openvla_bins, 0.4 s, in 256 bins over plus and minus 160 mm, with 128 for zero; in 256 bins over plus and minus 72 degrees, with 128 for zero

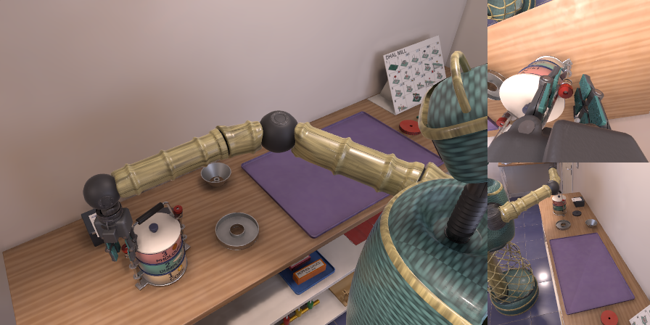R -336 247 1080, 3 76 65, -100 3 1, 37. Base. Camera 1087, -3 -76 -65

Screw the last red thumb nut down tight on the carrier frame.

130 128 128 128 119 120 0 128 128 128
